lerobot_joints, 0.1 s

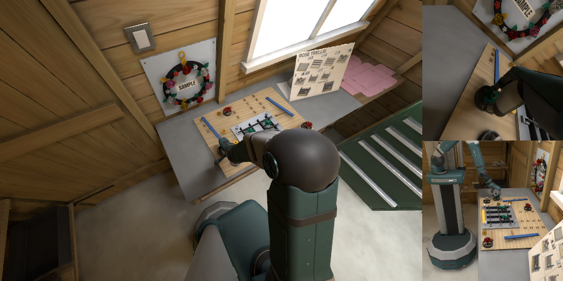R joints -75 39 124 -20 -2, 173 482 842, 2 0 -100, 22 97 0, 12, tips 16 27 124, 15 63 125, 6 44 65. Torso joints 654. Base. Head 63 63. Camera -31 230 1585, 21 41 -89, 89 -45 0
{"j1.pos": -75.2, "j2.pos": 38.8, "j3.pos": 124.2, "j4.pos": -20.3, "j5.pos": -2.3, "grip.pos": 12, "thumb_x.pos": 15.5, "thumb_y.pos": 26.8, "thumb_z.pos": 124.2, "index_x.pos": 15.2, "index_y.pos": 62.9, "index_z.pos": 124.9, "middle_x.pos": 6.3, "middle_y.pos": 44.1, "middle_z.pos": 64.9, "t1.pos": 653.7, "forward.pos": 0.0, "left.pos": 0.0, "turn_left.pos": 0.0, "pan.pos": 63.0, "tilt.pos": 62.9}

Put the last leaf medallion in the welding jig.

{"j1.pos": -75.2, "j2.pos": 36.6, "j3.pos": 124.8, "j4.pos": -18.8, "j5.pos": -2.2, "grip.pos": 0, "thumb_x.pos": 15.6, "thumb_y.pos": 32.5, "thumb_z.pos": 123.1, "index_x.pos": 15.5, "index_y.pos": 58.1, "index_z.pos": 123.9, "middle_x.pos": 6.3, "middle_y.pos": 44.4, "middle_z.pos": 64.6, "t1.pos": 653.9, "forward.pos": -0.1, "left.pos": 0.0, "turn_left.pos": 0.0, "pan.pos": 62.9, "tilt.pos": 62.9}
